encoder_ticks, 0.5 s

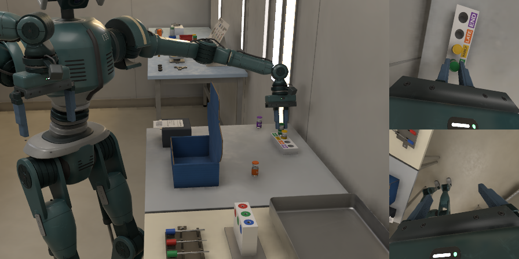R joints -17 121 30 117 -59 85 -141, 362 -317 1178, 0 0 -100, 0 -100 0, 110. L joints 57 69 -68 43 107 -71 -77, 454 625 910, 23 -21 -95, -68 -74 0, 21. Torso joints 470. Base. Camera 1187 -824 1521, -58 72 -37, 78 63 0
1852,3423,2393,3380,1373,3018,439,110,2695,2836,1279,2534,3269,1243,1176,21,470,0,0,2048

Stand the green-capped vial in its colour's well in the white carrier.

1852,3423,2393,3380,1373,3018,439,110,2672,2826,1289,2510,3291,1258,1149,15,470,0,0,2048
